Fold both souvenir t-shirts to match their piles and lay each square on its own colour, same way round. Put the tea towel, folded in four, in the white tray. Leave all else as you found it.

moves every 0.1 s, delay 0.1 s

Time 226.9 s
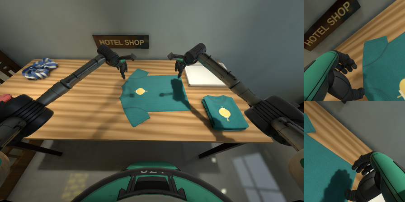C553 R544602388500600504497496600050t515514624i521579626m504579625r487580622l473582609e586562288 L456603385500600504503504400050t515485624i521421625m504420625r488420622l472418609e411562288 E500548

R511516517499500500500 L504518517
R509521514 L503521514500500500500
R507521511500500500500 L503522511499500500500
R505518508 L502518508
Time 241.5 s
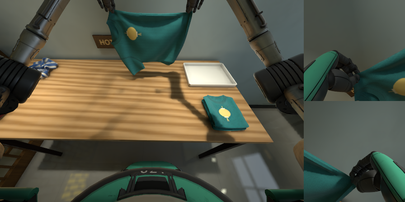C553 R543529408501587549502451587000t515550621i520558626m503554624r487550622l472553609e581540298 L452530408500587549499549413000t517453622i522440626m504446624r488448622l473446609e413538297 E500548

hold
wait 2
R500501506502499500500 L500500506502500500500
R500503513505499500500 L500502513505501500500
R500507521507500500500 L500507521507500500500
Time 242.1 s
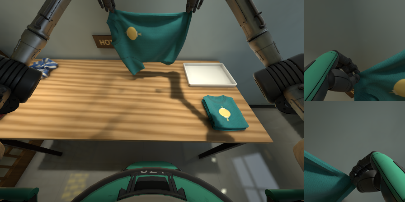C553 R543530410501586552501448585000t515550621i520558626m503554624r487550622l472553609e580541299 L452530411501585552498552415000t517453622i522440626m504446624r488448622l473446609e414539298 E500548

R501512524509500500500 L499512525508500500500
R501519520508500500500 L500519520507500500500
R500525511505500500500 L499524511505500500500e500511498
R500526498501500500500 L500526498501500500500e492513494
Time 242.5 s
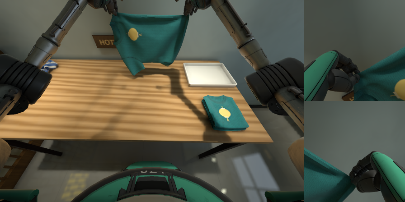C553 R544538419501580560501440580000t515550621i519558626m503554624r487550622l472553609e578545298 L452538419501580560498560420000t517453622i522440626m504446624r488448622l473446609e417542298 E500548

R500524486498500500500e513513492 L499524487498500499500
R501520477495500500500 L499521478495500500500
R501514473494500500500 L499514473495500500500
R500512470494500500500 L499512470494500500500
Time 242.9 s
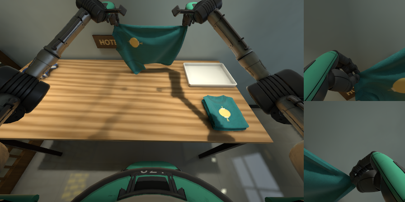C553 R544547411501583555501445583000t515550621i519558626m503554624r487550622l472553609e584550295 L452547412501583556499556417000t517453622i522440626m504446624r488448622l473446609e411548294 E500548

R500511470495500500500 L499511470494500500500
R500512470495500500500 L500511470495500500500
R500513471496500500500 L500513471496500500500
R500514471497500500500 L499514472497500500500
